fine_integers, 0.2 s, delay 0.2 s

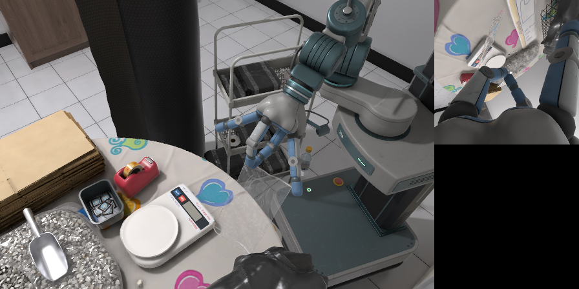R 522 114 247, 63 29 -72, 68 26 69, 0, tips 0 -10 159, 119 0 142, 0 6 156, -120 0 142. Camera 726 522 824, -19 -62 -76, -96 29 -1
52221,11413,24661,14551,21632,8986,0,0,-970,15919,11940,0,14234,0,562,15562,-11956,0,14220

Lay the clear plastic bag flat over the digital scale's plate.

50967,11360,24651,14404,21582,9021,1056,0,-1842,15822,12220,0,13952,0,1747,15634,-12231,0,13994
